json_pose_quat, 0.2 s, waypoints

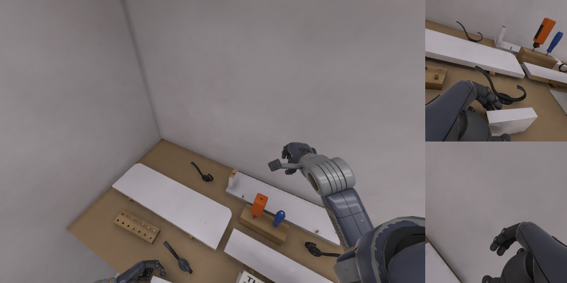R 431 -340 1217, 24 -9 -97, 91 -33 26, 40, tips 15 20 125, 24 74 125, 7 74 125, -10 40 66, -22 39 60. L 242 155 902, -38 -73 -57, -89 46 0, 40, tips 15 -20 125, 24 -74 125, 6 -74 125, -10 -41 66, -21 -39 60. Base. Camera 112 -16 1706, 69 -14 -71, -20 -98 0
{"right": {"position": [0.431, -0.340, 1.217], "rotation": [0.109, 0.813, 0.567, 0.075], "gripper": 0.040, "thumb": [0.015, 0.020, 0.125], "index": [0.024, 0.074, 0.125], "middle": [0.007, 0.074, 0.125], "ring": [-0.010, 0.040, 0.066], "little": [-0.022, 0.039, 0.060]}, "left": {"position": [0.242, 0.155, 0.902], "rotation": [0.397, 0.461, -0.757, 0.239], "gripper": 0.040, "thumb": [0.015, -0.020, 0.125], "index": [0.024, -0.074, 0.125], "middle": [0.006, -0.074, 0.125], "ring": [-0.010, -0.041, 0.066], "little": [-0.021, -0.039, 0.060]}, "base": [0.000, 0.000, 0.000]}

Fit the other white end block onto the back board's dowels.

{"right": {"rotation": [0.108, 0.813, 0.567, 0.074], "thumb": [0.015, 0.020, 0.124], "middle": [0.007, 0.075, 0.125], "little": [-0.021, 0.039, 0.060]}, "left": {"position": [0.242, 0.154, 0.901], "rotation": [0.395, 0.462, -0.757, 0.238], "thumb": [0.015, -0.019, 0.125], "ring": [-0.010, -0.041, 0.067]}}
